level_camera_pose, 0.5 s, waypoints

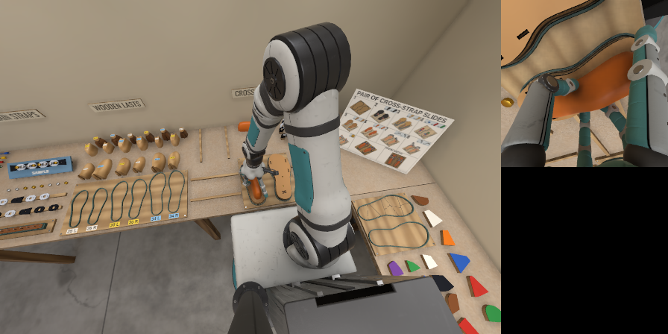R 12 798 387, -1 100 1, -96 0 -28, 38, tips 0 -28 147, 100 -33 140, 15 21 146, -15 22 146, -100 -32 140. Base. Camera 862, 0 87 49, 100 0 0
R503700347499600501404500472038t500500500i500500500m500500500r500500500l500500500 B500500500

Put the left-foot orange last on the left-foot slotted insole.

R503697348500600500404500472053t500491500i504499497m506507500r494508500l497499497
